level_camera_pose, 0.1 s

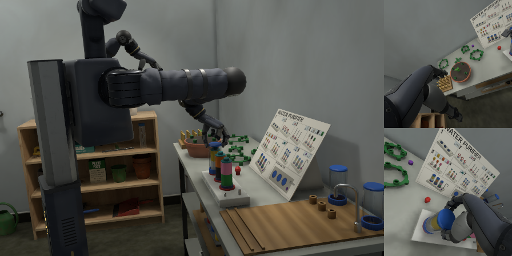R 78 343 1343, 0 100 1, 100 0 -7, 48, tips 8 15 124, 25 78 125, 7 79 125, -10 43 56, -22 42 51. L -212 75 1644, 0 100 0, -94 0 -35, 96, tips 15 12 123, 21 -106 124, 4 -106 125, -13 -107 122, -28 -104 102. Base. Camera 502, -1 20 98, 100 5 0
R520586586500600501600500493048t500500500i500500500m500500500r500500500l500500500 L447519661500600500406500465096t500500500i500500500m500500500r500500500l500500500 B500500500

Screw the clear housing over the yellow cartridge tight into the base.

R520586586500600500600500491034t516518498i499492499m498489498
